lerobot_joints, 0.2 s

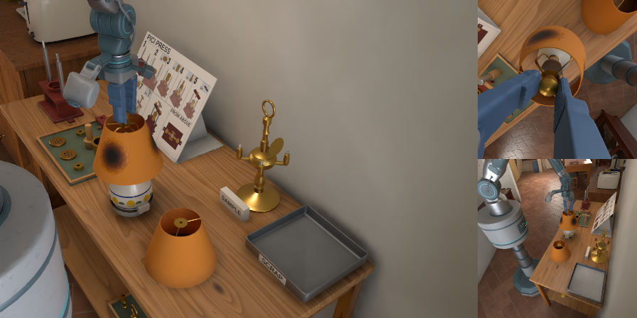R joints -20 40 112 1 28 -89, 505 171 300, 0 0 -100, -95 -32 0, 25. Torso joints 414. Base. Camera -142 -660 948, 65 47 -59, 62 -78 7
{"j1.pos": -19.7, "j2.pos": 40.4, "j3.pos": 112.0, "j4.pos": 0.5, "j5.pos": 27.5, "j6.pos": -89.1, "grip.pos": 28, "t1.pos": 414.1, "forward.pos": 0.0, "left.pos": 0.0, "turn_left.pos": 0.0}

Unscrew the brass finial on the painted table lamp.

{"j1.pos": -19.0, "j2.pos": 40.7, "j3.pos": 111.6, "j4.pos": 0.3, "j5.pos": 27.8, "j6.pos": -118.8, "grip.pos": 0, "t1.pos": 414.0, "forward.pos": 0.1, "left.pos": -0.1, "turn_left.pos": 0.0}
